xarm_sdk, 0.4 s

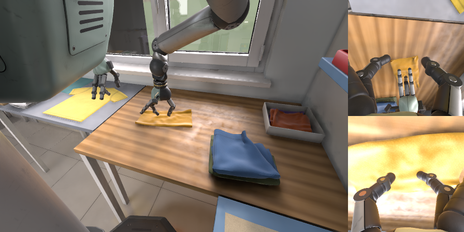R 491 -129 38, 1 2 -100, 11 99 2, 40, tips 0 -29 145, 23 103 129, 0 28 147, -23 101 131. L 530 112 159, 4 -12 -99, 96 -28 8, 58, tips 0 39 145, 23 -103 129, 0 -37 147, -23 -103 129. Base. Camera -160 -244 482, 81 8 -58, 6 -100 -5
right.set_servo_cartesian([490.5, -128.6, 38.1, 179.0, 0.4, 173.9])
right.set_gripper_position(267)
right.move_thumb(0.0, -29.5, 144.7)
right.move_index(23.0, 102.6, 128.8)
right.move_middle(0.0, 27.8, 146.5)
right.move_ring(-23.0, 100.9, 130.8)
left.set_servo_cartesian([530.5, 112.3, 159.2, 175.6, 5.8, 73.0])
left.set_gripper_position(391)
left.move_thumb(0.0, 38.5, 145.1)
left.move_index(23.0, -102.6, 128.9)
left.move_middle(0.0, -37.2, 146.5)
left.move_ring(-23.0, -102.6, 129.1)
base.move(0.0, 0.0, 0.0)

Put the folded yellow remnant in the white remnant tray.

right.set_servo_cartesian([490.1, -126.9, 15.7, 178.7, 0.5, 174.4])
right.set_gripper_position(268)
right.move_thumb(0.0, -28.8, 144.6)
right.move_index(23.0, 102.3, 128.4)
right.move_middle(0.0, 27.3, 146.7)
right.move_ring(-23.0, 103.3, 128.4)
left.set_servo_cartesian([530.6, 112.4, 159.2, 175.6, 5.8, 73.0])
left.set_gripper_position(392)
left.move_thumb(0.0, 38.9, 145.2)
left.move_index(23.0, -101.8, 128.9)
left.move_middle(0.0, -36.8, 146.5)
left.move_ring(-23.0, -101.7, 129.1)
